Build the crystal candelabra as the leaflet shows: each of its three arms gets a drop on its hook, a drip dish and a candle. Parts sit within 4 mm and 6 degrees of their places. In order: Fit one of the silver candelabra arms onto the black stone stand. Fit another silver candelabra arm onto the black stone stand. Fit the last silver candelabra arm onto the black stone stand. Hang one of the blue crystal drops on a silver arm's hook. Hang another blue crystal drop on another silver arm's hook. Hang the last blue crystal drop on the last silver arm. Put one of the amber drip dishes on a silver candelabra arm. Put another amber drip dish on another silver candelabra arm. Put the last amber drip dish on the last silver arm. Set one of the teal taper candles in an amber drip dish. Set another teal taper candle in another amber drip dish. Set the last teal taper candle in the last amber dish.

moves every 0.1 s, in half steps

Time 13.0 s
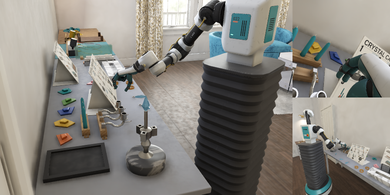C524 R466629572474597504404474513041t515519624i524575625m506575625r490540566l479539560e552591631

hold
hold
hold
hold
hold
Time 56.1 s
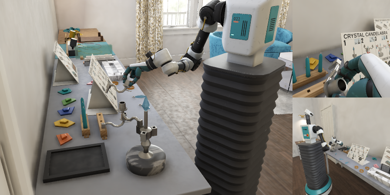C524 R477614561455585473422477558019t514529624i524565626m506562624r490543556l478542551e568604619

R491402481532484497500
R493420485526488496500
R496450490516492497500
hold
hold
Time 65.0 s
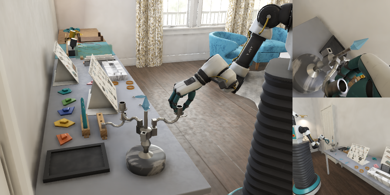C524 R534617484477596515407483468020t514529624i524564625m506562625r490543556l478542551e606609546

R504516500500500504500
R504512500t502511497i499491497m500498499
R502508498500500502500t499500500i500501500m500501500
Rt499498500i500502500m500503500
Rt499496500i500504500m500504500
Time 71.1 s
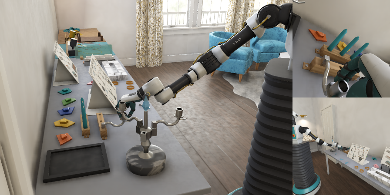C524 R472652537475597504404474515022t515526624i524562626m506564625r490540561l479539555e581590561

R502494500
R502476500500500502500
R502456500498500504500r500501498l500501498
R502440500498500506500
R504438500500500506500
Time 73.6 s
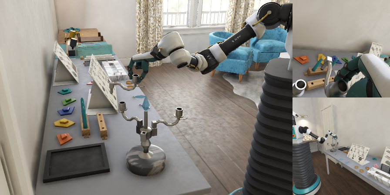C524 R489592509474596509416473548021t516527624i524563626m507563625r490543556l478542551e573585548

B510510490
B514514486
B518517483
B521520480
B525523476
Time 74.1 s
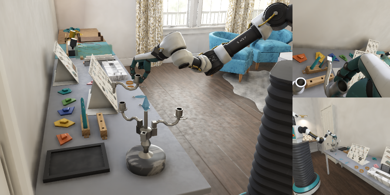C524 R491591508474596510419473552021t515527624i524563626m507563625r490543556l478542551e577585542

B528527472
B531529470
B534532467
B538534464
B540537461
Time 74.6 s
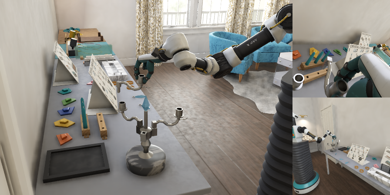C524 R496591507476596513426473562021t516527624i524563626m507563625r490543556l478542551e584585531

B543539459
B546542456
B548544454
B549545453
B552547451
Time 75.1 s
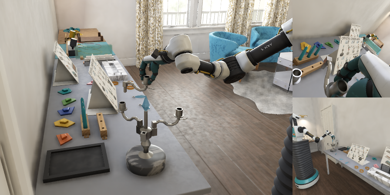C524 R501592504478596516436473572021t515527624i524563626m507563625r490543556l478542551e593585514

B554548449
B555550448
B556551447
B556551446
B558551445
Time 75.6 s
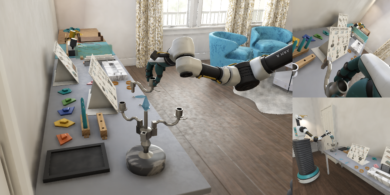C524 R507592499481596520450473582021t515527624i524563626m507563625r490543556l478542551e599585492

B558552444
B559552444
B559553444
B559553445
B558552445
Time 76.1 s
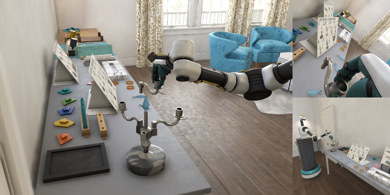C524 R512592494486596524467473591021t515527624i524563626m507563625r490543556l478542551e601585469

B558551445
B557551446
B555550448
R501496499 B554548449
B552546450
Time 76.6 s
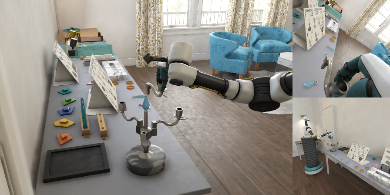C524 R516592487491596526487473595021t515527624i524563626m507563625r490543556l478542551e599585446

B550545452
B548544454
B546542456
B543540458
B540537461
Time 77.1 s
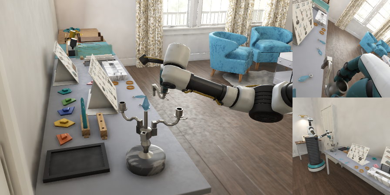C524 R518592481495596527502473596021t515527624i524563626m507563625r490543556l478542551e593585427

B537535464
B535532467
B531529470
B528526473
B524523476
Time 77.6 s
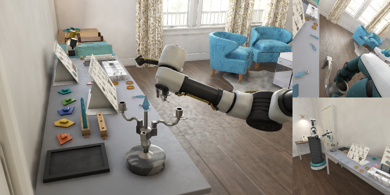C524 R519592477498596528512473595021t515527624i524563626m507563625r490543556l478542551e587584414

B521520479
B518517483
B514514486
B511510490
B507507493
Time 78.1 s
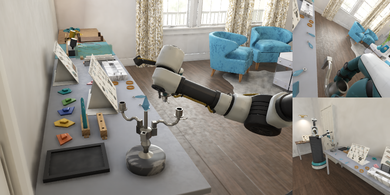C524 R519592474500596528518473595021t515527624i524563626m507563625r490543556l478542551e584584408

hold
hold
hold
R495508472508506506500
R482520445514514512500
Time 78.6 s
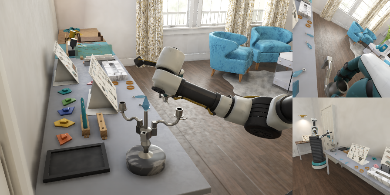C524 R519593472498595530521471593021t515527624i524563626m507563625r490543556l478542551e583586407

R478526419522520516500
R480522413526524515500
R481530405525530513500
R476540401520532510500
R469544398515530506500t502521494m499492498
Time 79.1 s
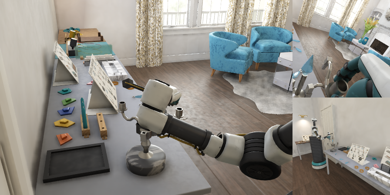C524 R514600453496588547543459581021t515527624i524563626m507563625r490543556l478542551e574601384

R461546397509528504500
R450540397506522502500
R441528404499518502500
R431512428487512499500
R426494465477510497500
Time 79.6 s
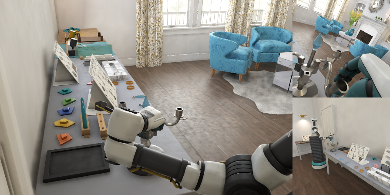C524 R500610429504589546557460572021t516527624i524563626m506563626r490543556l478542551e556602362

R440480514467504497500
R461476551461500499500
R486484565465498501500
R498496556473498502500
R503502529
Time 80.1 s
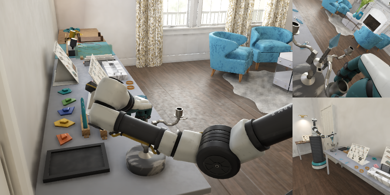C524 R492608439506597522558479579021t516527624i524563626m506564626r490543556l478542551e544589373

R501498507495498502500
hold
hold
hold
hold
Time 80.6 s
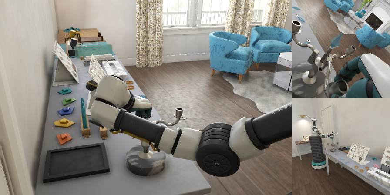C524 R492608440505598519557481580021t516527624i524563626m506564626r490543556l478542551e544589374

hold
R504496500
hold
hold
hold
R498500495502498496500t501520494m500492496
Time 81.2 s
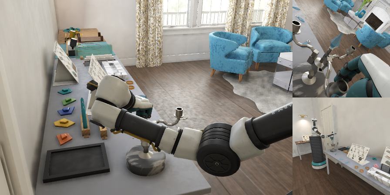C524 R493609440505598519557481580021t516527624i524563626m506564626r490543556l478542551e544589374

R496506494504498495500
R498508495
R499506497
R503504499
R503504499
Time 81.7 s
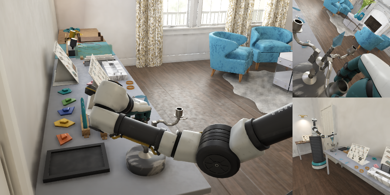C524 R492611440507598521556479580021t515527624i524563626m506564625r490543556l478542551e544589373

R503502497
R502502496
R502504496
R501504498
hold
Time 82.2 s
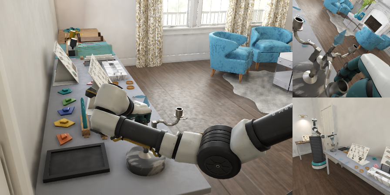C524 R492613440507598521556479580021t515527624i524563626m506564625r490543556l478542551e544590373

hold
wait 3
R502494494
hold
hold
hold
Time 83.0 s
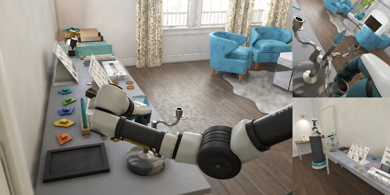C524 R492613440507598521556479580021t515527624i524563626m506564625r490543556l478542551e544590373

R501504498497500501500
R503512499
R503518499
R502518496
R500516496502502501500
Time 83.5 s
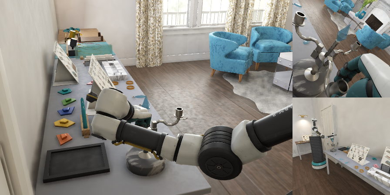C524 R492618440506598520556480580021t515527624i524562626m506564625r490543556l478542551e545590373

R500512494504502500500t500515496i498491497m500494498
Rt500505499i499497499m500498499
Rt500499500i500501500m500501500
R502498496t500497500i500503500m500503500
Rt500495500i500505500m500505500
Rt500490500i500512499m500510500r500498504l501498502
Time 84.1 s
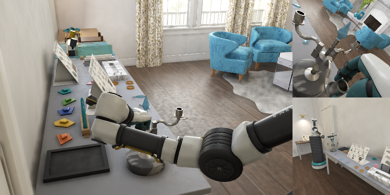C524 R492619440507597521557479579028t515524624i524566626m506567625r490543556l478542551e545591372

Rt500494500i499511499r500499503l500499503
Rt500497500i499506500m501505500r500498507l501498506
Rt500501500m501501500r500500504
Ri500498500r500500504l500500502
Rr500500502l500500502
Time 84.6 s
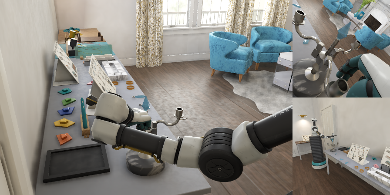C524 R492619440507597521557479580041t515519625i524575626m506575625r490541563l478540557e545591372

Rr500500502
hold
Rr500499501l501500501
Rr500499501l501500501
hold
R501484498r500500501
R501462498r500500501
R501440498
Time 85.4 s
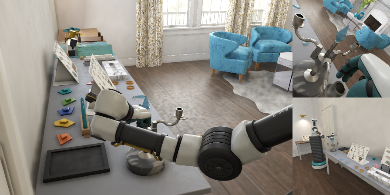C524 R492615440507597521557479580040t515519625i524574625m506575625r490540566l479539559e544590372

R503430497
R494426498
R480424496
R465432501
R458452508
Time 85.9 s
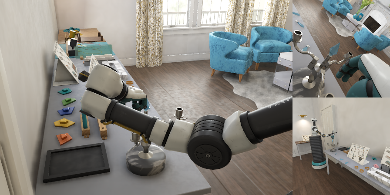C524 R487599440507597521557479579040t515519625i524574625m506575625r490540566l479539559e538583373

R465472511
R482486506
hold
hold
hold
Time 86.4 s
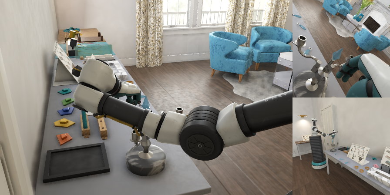C524 R483597441507597521557479579040t515519625i524574625m506575625r490540566l479539559e534578374

Rt500497500i499505501m499495498
Rt500487501i497515502m499483487
Rt500477500i494525500m499470467
Rt500476499i494522498m500475458
Rt500480497i494517496m501487465
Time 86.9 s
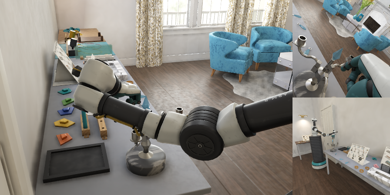C524 R483597441507597521557479579061t515496625i518600626m505544587r490540566l479539559e534578374

Rt500489498m501498485
Rm501499494
Ri500501500m500500496
hold
hold
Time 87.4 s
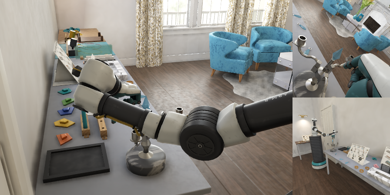C524 R483597441507597521557479579072t515488623i515606624m506543574r490540566l479539559e534578374

B499497502
B497494505
B494490508
B492487510
B491484512
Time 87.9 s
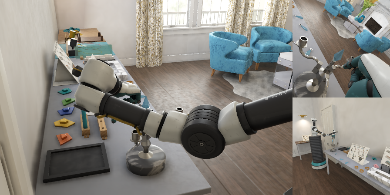C524 R483597443506597522555479581072t515488623i515606624m506543574r490540566l479539559e535578376

B490481514
B488479516
B487476519
B485473521
B484470523
